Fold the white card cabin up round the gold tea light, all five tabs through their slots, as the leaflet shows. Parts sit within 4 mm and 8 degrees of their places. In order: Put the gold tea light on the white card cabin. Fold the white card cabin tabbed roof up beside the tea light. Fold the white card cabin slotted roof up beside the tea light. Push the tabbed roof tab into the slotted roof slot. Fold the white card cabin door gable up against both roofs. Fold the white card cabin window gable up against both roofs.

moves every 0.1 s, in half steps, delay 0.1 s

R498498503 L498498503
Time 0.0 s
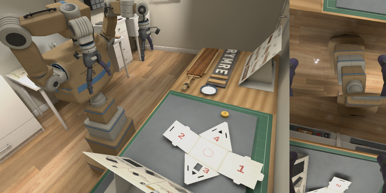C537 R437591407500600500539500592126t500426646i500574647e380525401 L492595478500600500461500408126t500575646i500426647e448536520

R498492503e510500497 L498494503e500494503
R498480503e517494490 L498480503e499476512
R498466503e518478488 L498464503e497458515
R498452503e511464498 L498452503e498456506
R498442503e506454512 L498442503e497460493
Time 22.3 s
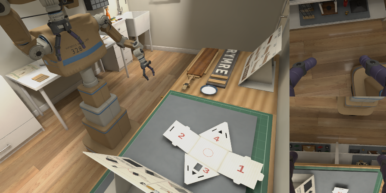C537 R401565443500600500554500584126t500426646i500574647e346501445 L490690568533591474440499420070t500544646i500457646e431624630

L504512530
R496498499
hold
hold
hold
hold
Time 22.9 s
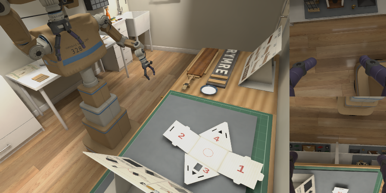C537 R401565443500600500554500584126t500426646i500574647e346501445 L490692572532592477441500419070t500544646i500457646e431623631

hold
L498498496
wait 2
L497496500
hold
B500500502
B500500508
B500500517
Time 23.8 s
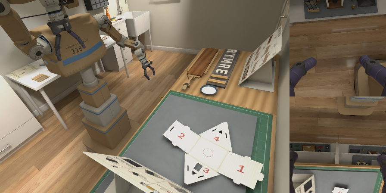C537 R402565443500600500554500584126t500426646i500574647e347501444 L490692572532592477442500419070t500544646i500457646e430623631

B500500526
B500500534
B500500542
B500500550
B500500557
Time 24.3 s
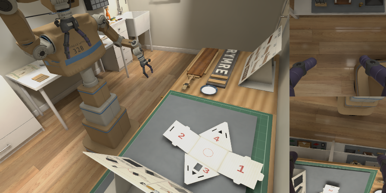C537 R413565449500600500543500590126t500426646i500574647e360501443 L485692587535592481452500412070t500544646i500457646e417623640

B500500563
B500500571
B500500575
B500500577
B500500581
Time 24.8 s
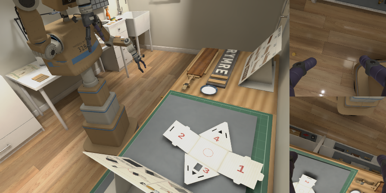C537 R434565464500600500519500598126t500426646i500574647e384501445 L469692616538592490475500403070t500544646i500457646e389623650

B500500583
B500500583
B500500583
B500500583
B500500579
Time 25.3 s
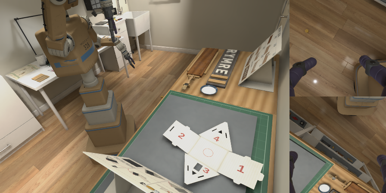C537 R453565489500600500488500599126t500426646i500574647e412501456 L440692645539592502506500400070t500544646i500457646e353623652

B500500577
B500500574
B500500567
B500500563
B500500557
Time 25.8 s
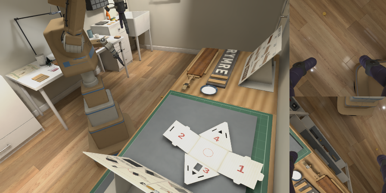C537 R463565515500600500462500593126t500426646i500574647e431501472 L408692661537592513533500406070t500544646i500457646e323623646

B500500548
B500500541
B500500532
B500500525
B500500515
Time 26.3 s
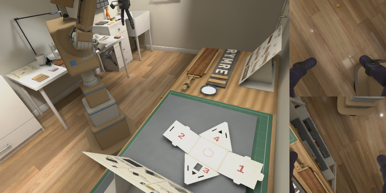C537 R465565531500600500448500585126t500426646i500574647e440501482 L388692667535592519547500412070t500544646i500457646e308623639

hold
hold
hold
B501501499
B505504496
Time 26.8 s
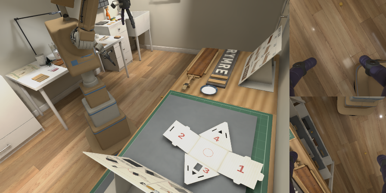C537 R465565532500600500447500585126t500426646i500574647e440501483 L386692667535592519549500413070t500544646i500457646e307623639

B510509490
B515513484
B520517479
B525522474
B530526469
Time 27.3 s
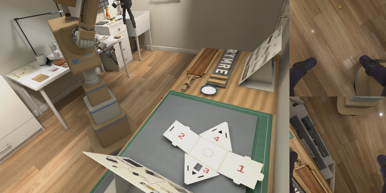C537 R468565536500600500451500587126t500426646i500574647e440501490 L396691675535592518544500410070t500544646i500457646e318623653

B534529465
B538532462
B543536457
B546538454
B548540451
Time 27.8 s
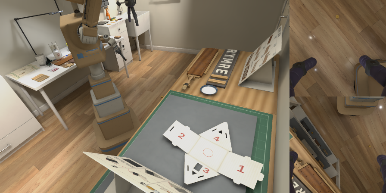C537 R475565546500600500464500593126t500426646i500574647e442501504 L423691694538592512531500405070t500544646i500457646e344623684

B550541450
B552543448
B552542448
B552542448
B552543448
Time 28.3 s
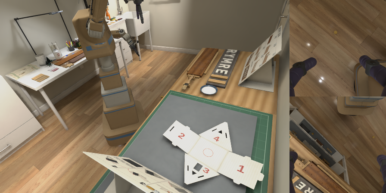C537 R487565558500600500482500598126t500426646i500574647e447501523 L465692713539592505512500401070t500544646i500457646e386623718

B550542449
B550541449
B549540451
B547538453
B542535457
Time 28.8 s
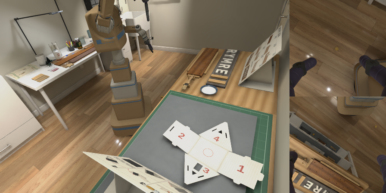C537 R501565567500600500501500600126t500426646i500574647e454501539 L508692723539592498494500400070t500544646i500457646e430623743

B539533461
B535530465
B531526469
B525521474
B521518478
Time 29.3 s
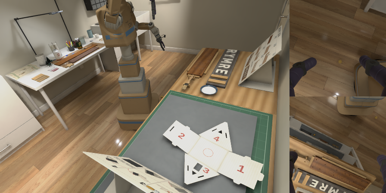C537 R512565571500600500514500599126t500426646i500574647e461501550 L540692725539592492480500402070t500544646i500457646e463623755

B516514483
B511510489
B505505494
hold
hold
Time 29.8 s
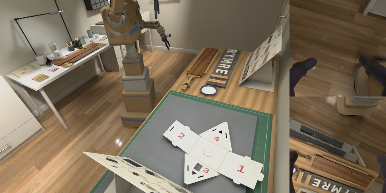C537 R516565572500600500519500598126t500426646i500574647e463501553 L551692725538592490476500403070t500544646i500457646e473623758

hold
hold
hold
R498500499 L498500499
R495504497e502506501 L497504498e499510494
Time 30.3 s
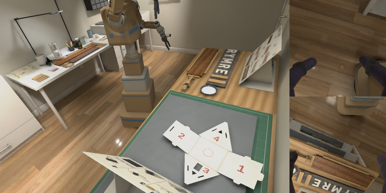C537 R516565572500600500519500598126t500426646i500574647e464501553 L550692725538592490476500403070t500544646i500457646e473623757

R495512497e502514501 L496510499e499520492
R496518499e502522501 L497516500e497530490
R497524500e503528502 L498522499e499534492
R498532499e503534502 L498530499e499540492
R497538498e502540501 L498536499e499546492
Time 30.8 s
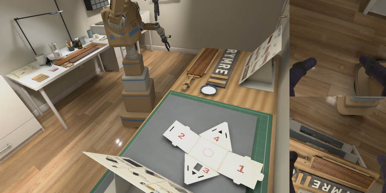C537 R516570572500600500519500598126t500426646i500574647e464507553 L550697725538592490476500403070t500544646i500457646e472631756

R497542498e504544498 L498542499e497550490
R497548498e505546493 L498546499e497550490
R497552498e507548490 L498550499e497550490
R496544499e505544496 L498542499e499548492
R497542500e503544500 L497540500e499548492
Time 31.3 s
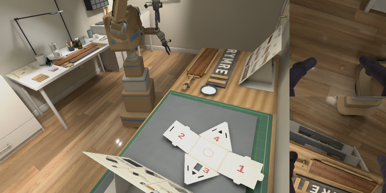C537 R516583572500600500519500598126t500426646i500574647e464519551 L550710725538592490476500403070t500544646i500457646e471644753

R498540499e503544502 L497540500e499548494
R498542499e504544501 L498542499e501546496
R497544498e504544498 L498542499e502546494
R497540498e503544500 L498540499e502546494
R497538498e504542501 L498538499e501546496
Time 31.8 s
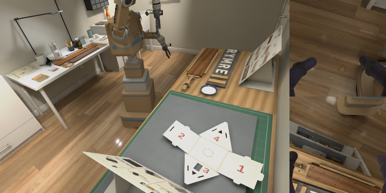C537 R516595572500600500519500598126t500426646i500574647e465531550 L550721725538592490476500403070t500544646i500457646e470656752

R497542500e506544499 L497542500e501546496
R497542500e504542501 L497540500e501546496
R498544499e506544499 L498540499e502546494
R497540498e506542499 L498538499e502546494
R497540498e504542501 L498538499e503546495
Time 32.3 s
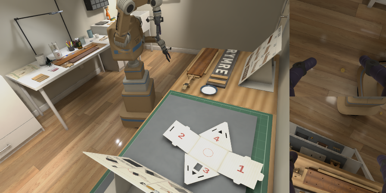C537 R516607572500600500519500598126t500426646i500574647e465543549 L550733725538592491476500403070t500544646i500457646e470669751

R497540500e504542501 L498540499500500500500e502546494
R497542500e506544499 L498542499e502546494
R498540499e506542499 L498538499e502544497
R497538498e504542501 L498536499e502544497
R497542498e506544499 L497542500e501546496
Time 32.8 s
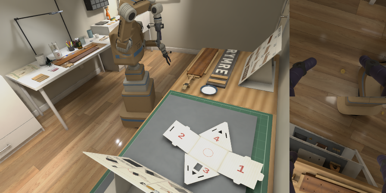C537 R516618572500600500519500598126t500426646i500574647e466554549 L550744725538592490476500403070t500544646i500457646e469681750

R498542499e506544499 L497542500e501546496
R498542499e507544497 L498540499e502544494
R497542500e506544499 L498538499e503546495
R497542498e506544499 L500540500e503546495
R497544498e507544497 L500542500e502546494
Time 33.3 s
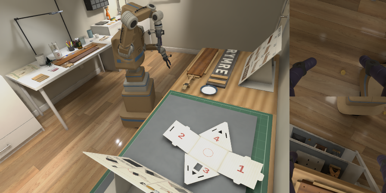C537 R516630572500600500519500598126t500426646i500574647e466566548 L550756725538592491476500403070t500544646i500457646e469693749

R498540499502500501500e506542499 L498538499e502544494
R498540499e507542500 L498538499e501544496
R498542499e508544499 L497540500e502544497
R501548498500500503500e514548498 L499542502e502546494
R503552500e517548500 L498542499e502548494
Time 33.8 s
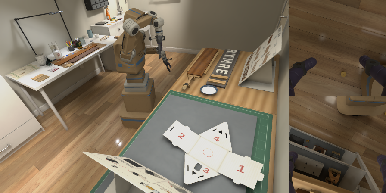C537 R516641572499600501519500598126t500426646i500574647e468578547 L550768725538592491476500403070t500544646i500457646e469705748

R506552499499500504500e520548499 L498540499e503546495
R506552499501500506500e521548498 L498540499e503546495
R507552497e521548498 L500538500500500500500e503544495
R505552496502500504500e520548497 L498538499e503544495
R504552498502500504500e521548498 L498538499e501544496
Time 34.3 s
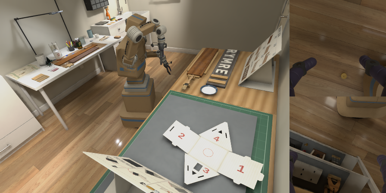C537 R518656572495600501519500598126t500426646i500574647e472591546 L550779725538592491476500403070t500544646i500457646e469717747

R506554499501500506500e523548499 L500538500e500544493
R507554497e523548499 L500538500e502544494
R507546497500500503500e518546503 L500532500e503544495
R504534498500500503500e514540508 L500524500e507542497
R501526498500500503500e513532506 L500518500e505534496
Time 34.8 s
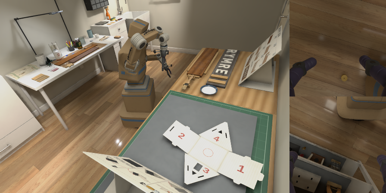C537 R520670571491600502519500598126t500426646i500574647e476603546 L550789725538592490476500403070t500544646i500457646e469728746

R500518500e510520503 L501510498e502520494
R498510499e509510501 Le502510494
L500500500501500498500
hold
L497500500500500500500
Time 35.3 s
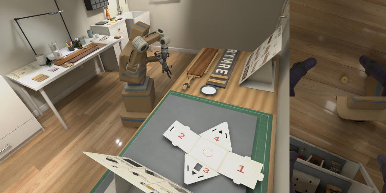C537 R521673571490600502519500598126t500426646i500574647e477605546 L550791725539592491476500403070t500544646i500457646e469731745

hold
hold
R497516500e503506492 L481514499500498497500t500495500i500505500
R497532505500500497500e502510484 L461532499497496493500
R494542505e506516475 L444548499498496489500t500495500i500505500
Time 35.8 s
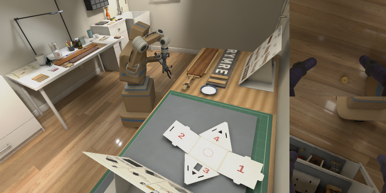C537 R521675571490600502519500598126t500426646i500574647e477606544 L548794725539591490477500403065t500541646i500459646e462731744

R494542505501500496500e510518473 L434556503499494487500t500497500i500505500
R497542505501500496500e514522473 L428562505499494487500t500492499i500512499
R497544505499500494500e520526472 L423566504499494484500t500499500i500501500
R495542507499500494500e520526475 L423566504499492484500
R495542507501500496500 L424564503500492486500
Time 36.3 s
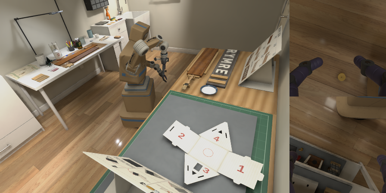C537 R520687573494600501519500598126t500426646i500574647e480612537 L530810725550586491482500402051t500535646i500467646e441726736

R497542505501500496500 L426566501499494487500t500502500i500497500
R497542505499500494500 L424566503498494486500
R497540505 L427562502498494486500
R495536507501500496500 L434558503499494487500
R497530505 L446548501500494490500
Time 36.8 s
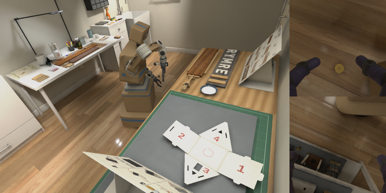C537 R519699574498600500519500598126t500426646i500574647e485617534 L511827726560579493487500401058t500538646i500463646e436726728

R496522502500500497500 L460534501497496493500
R497512500 L478518499498498496500
R499502502
hold
hold
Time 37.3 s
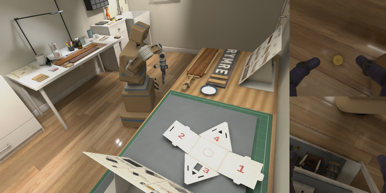C537 R519703575499600500519500598126t500426646i500574647e486618533 L504834727564576493490500401058t500538646i500463646e438728726

hold
hold
R498496499 L500498503
L502500504
R497496500
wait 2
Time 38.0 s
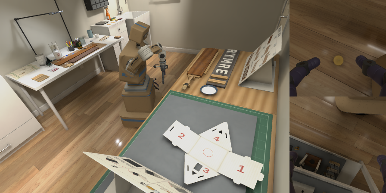C537 R519703575499600500519500598126t500426646i500574647e486618533 L505834727564577493490500401058t500538646i500463646e438728727

hold
R498502499 L498502499
R498512499e516532492 L497512500e500514493
R500528500e529560484 L496526499502500501500e498528489
R500540500e532576483 L496538499e501538488
R499550502e536582484 L497548500500500500500e511546488
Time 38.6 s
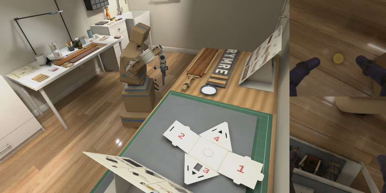C537 R519709575499600500519500598126t500426646i500574647e490629530 L504840727563577494490501401058t500538646i500463646e439733725

R497552500499500502500e534580487 L497550500e514548490
R497546500e527570490 L499546502e509546491
R498542499e520562492 L499542502e505544493
R499540502e515554493 L499540502500500500500e505542493
R499542502e512548494 L500542500e507542493
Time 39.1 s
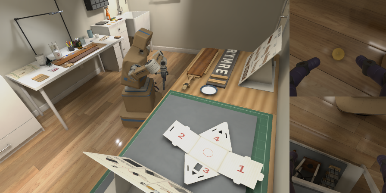C537 R519722575499600500519500598126t500426646i500574647e497647527 L503853727563577494490500401058t500538646i500463646e441745723

R497540500e511546495 L500542500e506542495
R497540500e509546494 L501542498e506542495
R499540502e509546494 L501540498e507542493
R500540500e509546494 L500540500e507542493
R497532500e506542495 L503534500e503540492
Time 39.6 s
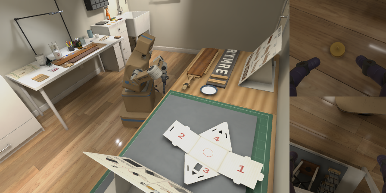C537 R519734575498600500519500598126t500426646i500574647e499659526 L503864727563577494490500401058t500538646i500463646e443756721

R497520500501500498500e502534497 L506524499e497532490
L506510499500500497500e497520493
Le501506496
L502498501
hold
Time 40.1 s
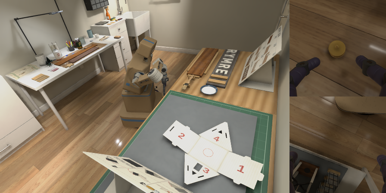C537 R519736575499600500519500598126t500426646i500574647e499663525 L505867727564576493490500401058t500538646i500463646e443761719

hold
L510514500500500497500
L523528499501500496500
L531534498499500494500
L531534498499500494500
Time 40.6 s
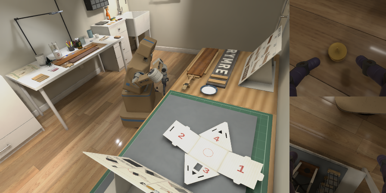C537 R519736575499600500519500598126t500426646i500574647e499663525 L509873727566574493490500401058t500538646i500463646e450765720

L527530497499500494500
L521524498
L512514501500500497500
hold
hold
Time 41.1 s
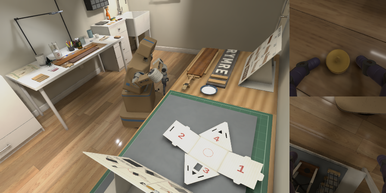C537 R519736575499600500519500598126t500426646i500574647e499663525 L513878726569572493490500401058t500538646i500463646e462770722

hold
Lt500488500i500512501
hold
Lt500488500i500512500
Li500512499
L501500496499500502500t500495500i500507499
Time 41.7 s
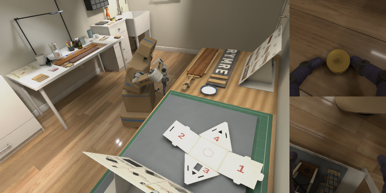C537 R519736575499600501519500598126t500426646i500574647e499663525 L513878727569572493490500401040t500526646i500469647e462770722

Li500507499
Lt500498499i500503499
Lt500495498i500509497
Lt500492497i500514496
Lt500491497i500515496
hold
Li500513497
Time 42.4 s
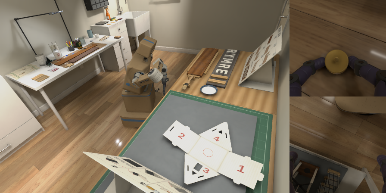C537 R519736575499600500519500598126t500426646i500574647e499663525 L513878726569572493490500401032t500523646i500474646e461770722

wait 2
L503488500
L506474499
L508460499t500494499i500509498
L510452497t500496499i500505499
L510452497
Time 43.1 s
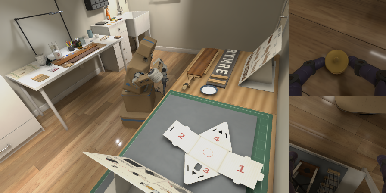C537 R519736575499600500519500598126t500426646i500574647e499663525 L515871726568573493490500401033t500523646i500474647e452766720

L510458500
L506474499
hold
hold
hold
L511486495501504498500
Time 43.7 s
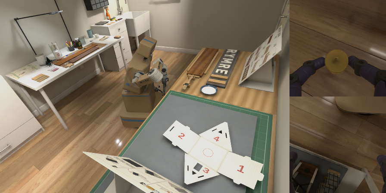C537 R519736575499600500519500598126t500426646i500574647e499663525 L516865726569572493490500400033t500523646i500474647e447763719

L521472488500508500500
L528460481500512500500
L535452478498516499500
L542444476498520499500
L548434470500522500500
